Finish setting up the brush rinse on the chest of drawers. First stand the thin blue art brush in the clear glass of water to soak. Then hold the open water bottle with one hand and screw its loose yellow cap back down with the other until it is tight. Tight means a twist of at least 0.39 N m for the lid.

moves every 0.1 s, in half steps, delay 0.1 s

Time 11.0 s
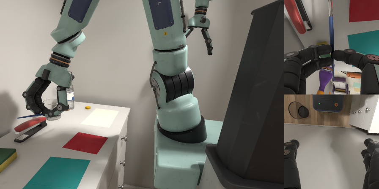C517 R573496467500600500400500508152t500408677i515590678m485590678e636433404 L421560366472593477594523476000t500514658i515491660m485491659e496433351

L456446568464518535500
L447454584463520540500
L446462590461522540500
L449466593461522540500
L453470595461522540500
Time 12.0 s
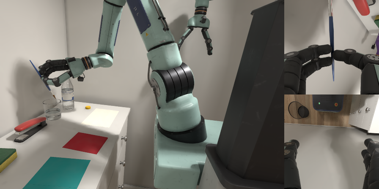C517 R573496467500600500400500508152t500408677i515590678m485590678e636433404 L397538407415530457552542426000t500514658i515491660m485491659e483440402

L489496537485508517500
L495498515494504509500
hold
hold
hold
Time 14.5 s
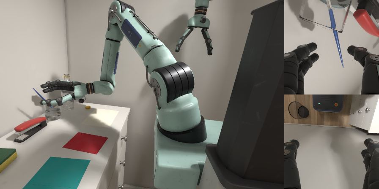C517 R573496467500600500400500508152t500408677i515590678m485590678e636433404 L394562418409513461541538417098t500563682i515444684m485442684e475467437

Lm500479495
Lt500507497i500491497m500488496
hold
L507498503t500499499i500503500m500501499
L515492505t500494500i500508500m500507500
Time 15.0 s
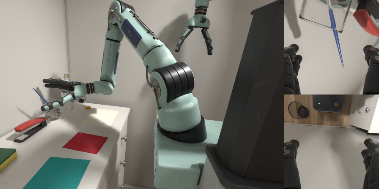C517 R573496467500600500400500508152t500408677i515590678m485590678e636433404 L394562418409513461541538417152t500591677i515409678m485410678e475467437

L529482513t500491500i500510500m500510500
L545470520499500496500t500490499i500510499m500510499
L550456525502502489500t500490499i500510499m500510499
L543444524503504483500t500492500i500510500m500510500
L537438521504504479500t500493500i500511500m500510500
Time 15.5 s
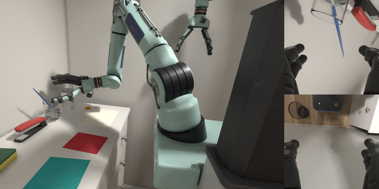C517 R573496467500600500400500508152t500408677i515590678m485590678e636433404 L404555423409518462542537417129t500577676i515425678m485426678e481459433

L530436519503504475500t500494500i500511500m500511500
L524436520505506473500t500494500i500511500m500511500
L522438518505506473500t500493500i500504500m500504500
L521434516505504473500t500492500i500504500m500504500
L522428520504506471500t500498500i500501500m500501500
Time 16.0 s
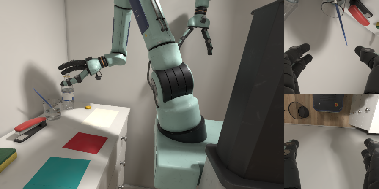C517 R573496467500600500400500508152t500408677i515590678m485590678e636433404 L411538428415541467546529416107t500568677i515438678m485438678e487439405

L525422522506506468500t500503500i500500499m500500499
L523424526507506462500t500501500i500501500m500501500
L521428533506508458500t500496500
L504458544508510456500t500492500i500505500m500505500
L484500556507510454500t500498500i500501500m500501500
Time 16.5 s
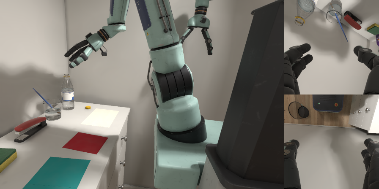C517 R573496467500600500400500508152t500408677i515590678m485590678e636433404 L418520436432569476548518414102t500565677i515440678m485440678e490432378

L467534563506510456500t500499500
L462550564507508460500t500499500
L460556559507508464500
L460556557508508466500
L460556555508508466500
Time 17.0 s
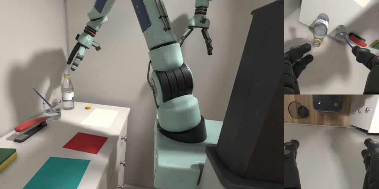C517 R573496467500600500400500508152t500408677i515590678m485590678e636433404 L411530452461591485545505411098t500561677i515441678m485441678e488435393

L466548545507506472500
L477534531504504481500
L491518514502502489500
hold
hold
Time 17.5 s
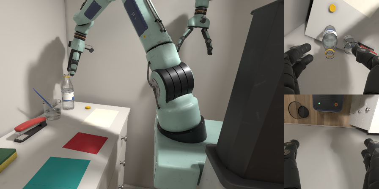C517 R573496467500600500400500508152t500408677i515590678m485590678e636433404 L405539461478597489542499409097t500561677i515441678m485441678e481444410

hold
hold
L496510499t500499500i500502500m500502500
L493522497t500495500i500505500m500505500
L489540498t500492500i500509500m500509500
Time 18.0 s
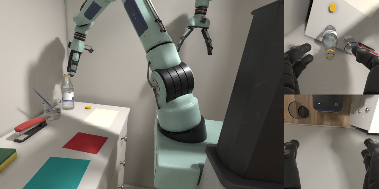C517 R573496467500600500400500508152t500408677i515590678m485590678e636433404 L404540461478597489542500409096t500561677i515442678m485441678e481444410

L487554498t500489500i500511500m500511500
L485564497t500491500i500505500m500505500
L483564497t500496500i500505500m500505500
L485560497t500501500i500501500m500501500
L487554496t500496500i500505500m500505500
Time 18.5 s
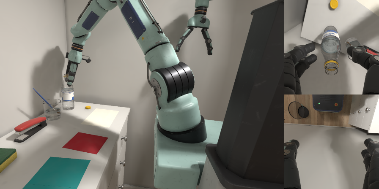C517 R573496467500600500400500508152t500408677i515590678m485590678e636433404 L401556461478597489542499409075t500549677i515451678m485451678e477449415

L489544496t500499500i500501500m500501500
L491534496t500496500i500503500m500503500
L496522499t500500499i500499500m500499500
L498514500t500501500m500499500
Lt500501500i500499500m500499500
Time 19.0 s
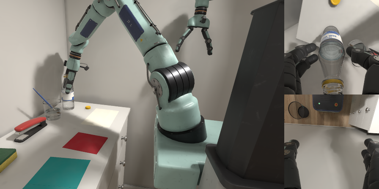C517 R573496467500600500400500508152t500408677i515590678m485590678e636433404 L398565460478597489542500409071t500547676i515454678m485454678e474453419

L500502498
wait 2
Lt500498500i500502500m500502500
L500502500t500495500i500505500m500505500
hold
Lt500495500i500505500m500505500
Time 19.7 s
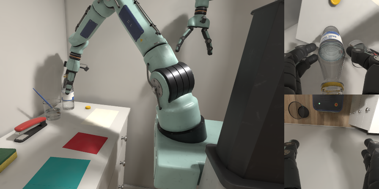C517 R573496467500600500400500508152t500408677i515590678m485590678e636433404 L398566460478597489542500409069t500547677i515455678m485455678e473454419

Lt500495500i500505500m500505500
Lt500495500i500505500m500505500
Lt500495500i500505500m500505500
Lt500501500i500505500m500501500
Lt500497500i500502500m500502500
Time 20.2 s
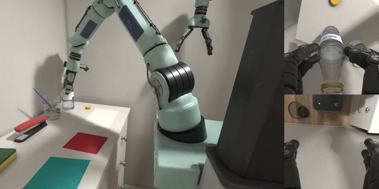C517 R573496467500600500400500508152t500408677i515590678m485590678e636433404 L398566460478597489542500409057t500541677i515461678m485461678e473454419

Lt500490498i500506499m500507499
Lt500483496i500510498m500511498
Lt500482495i500512497m500513497
Lt500482496i500514497m500514497
Lm500514497
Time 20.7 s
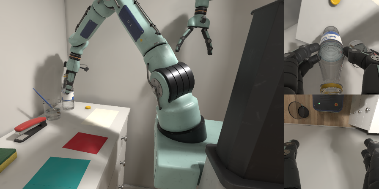C517 R573496467500600500400500508152t500408677i515590678m485590678e636433404 L398566460478597489542500409053t500538676i515463678m485462678e473454419

L500492500
L500488502
L500480502
L502476500
L502474498
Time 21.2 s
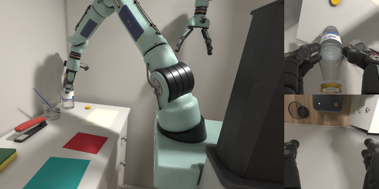C517 R573496467500600500400500508152t500408677i515590678m485590678e636433404 L398565460478597489542500409050t500537676i515464678m485463678e474453419

L502476500
L500484500
L502492500
hold
hold
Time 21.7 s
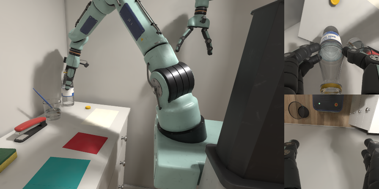C517 R573496467500600500400500508152t500408677i515590678m485590678e636433404 L398560460478597489542500409050t500536676i515464678m485464678e475452417

L507498493
L515498485
L527496470
L537496458
L545496449
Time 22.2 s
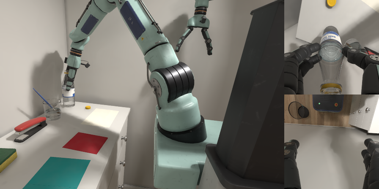C517 R573496467500600500400500508152t500408677i515590678m485590678e636433404 L401560457478597489542500409050t500536676i515464678m485464678e476449414

L551496447
L553498445
L552500443
L550500441
L549500446
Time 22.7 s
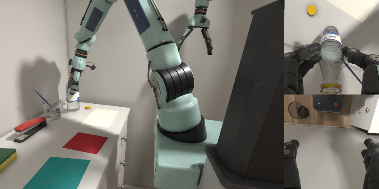C517 R573496467500600500400500508152t500408677i515590678m485590678e636433404 L414561442478597490542500409050t500536676i515464678m485464678e482440401

L540506456
L530512468
L517516480
L506518491
L504516497
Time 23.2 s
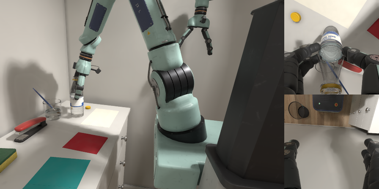C517 R573496467500600500400500508152t500408677i515590678m485590678e636433404 L423563432478597490542500409050t500536676i515464678m485464678e485436392

L502512500
L500506500
L500502500
hold
hold
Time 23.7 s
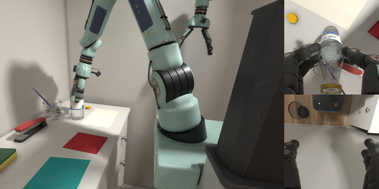C517 R573496467500600500400500508152t500408677i515590678m485590678e636433404 L423566431478597489542500409050t500536676i515464678m485464678e484437394

Lt500492498i500507499m500506499
Lt500499500i500500501m500500501
Lt500501500i500499500m500499500
hold
Lt500500499i500499500m500499500
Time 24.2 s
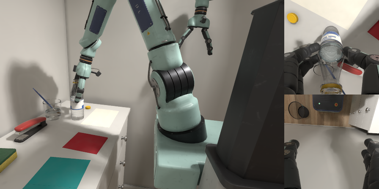C517 R573496467500600500400500508152t500408677i515590678m485590678e636433404 L423566431478597489542500409053t500539676i515463678m485462678e484437394

Lt500500499i500499500m500499500
Lt500504500i500495500m500495500
Lt500508501i500490500m500490500
Lt500513501i500488500m500488500
L500498500t500513500i500488500m500488500
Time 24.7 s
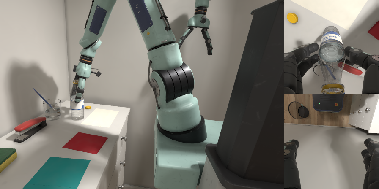C517 R573496467500600500400500508152t500408677i515590678m485590678e636433404 L423567431478597489542500409063t500543676i515458678m485458678e484437394

L502488502t500511500i500489500m500489500
L507474503t500508500i500492500
L511454504t500504500
L513436506
L516426507
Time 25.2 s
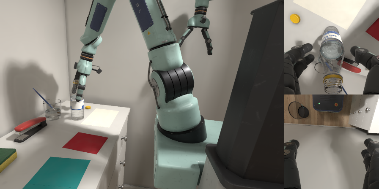C517 R573496467500600500400500508152t500408677i515590678m485590678e636433404 L425561432478597490542500409092t500558677i515444678m485443678e486436390

L516426509500498500500
L513440516504490499500
L509462525506476499500
L502502540511454496500
L495538556515434495500
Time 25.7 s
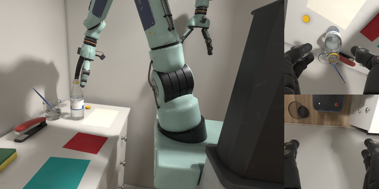C517 R573496467500600500400500508152t500408677i515590678m485590678e636433404 L428545435479597491550503413093t500559677i515443678m485443678e489433380

L490562565517420495500
L489572569519414492500
L489574569519412492500
L489574569517412493500
L489572567515414491500
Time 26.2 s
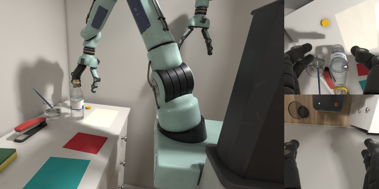C517 R573496467500600500400500508152t500408677i515590678m485590678e636433404 L426560453491599494595507469093t500559677i515443678m485443678e483440403

L490566563511420492500
L491550547509440494500
L496532529507462497500
L498514513504482497500
L498504502502494500500
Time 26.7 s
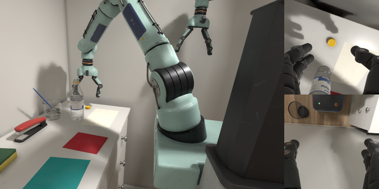C517 R573496467500600500400500508152t500408677i515590678m485590678e636433404 L425575467500600499595501530093t500559677i515443678m485443678e478451421

L500500500
hold
hold
hold
L500520500t500496500i500503500m500503500
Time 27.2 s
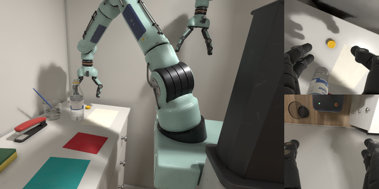C517 R573496467500600500400500508152t500408677i515590678m485590678e636433404 L424575467500600500595500533093t500559677i515443678m485443678e478452421

L502540500t500493500i500507500m500507500
L502558500t500489500i500510500m500510500
L502564500t500489500i500512500m500512500
L504556497t500489500i500512500m500512500
L502538500t500489500i500512500m500512500
